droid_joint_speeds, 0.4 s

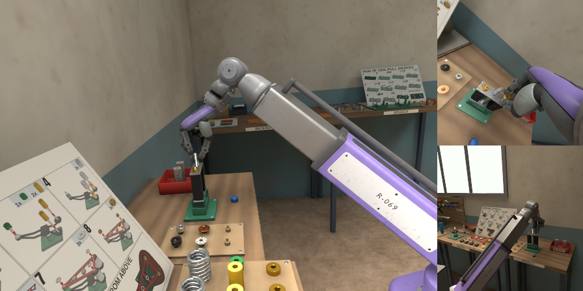R joints 40 129 164 14 -95 -18, 543 -337 971, 0 0 -100, 96 -29 0, 7, tips 15 38 122, 23 61 122, 6 58 122, -8 28 64, -17 31 57. Torso joints 263. Base. Camera 632 365 1181, -20 -94 -26, -97 23 -9

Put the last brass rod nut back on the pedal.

[0.00, -0.01, -0.011, 0.00, 0.01, 0.00, 1.00, -0.003, 0.001, -0.002, 0.000, 0.000, 0.000, 0.000, 0.000, 0.000, 0.000, 0.000, 0.000, 0.000, 0.000, 0.000, 0.000, 0.000, 0.000, 0.000]
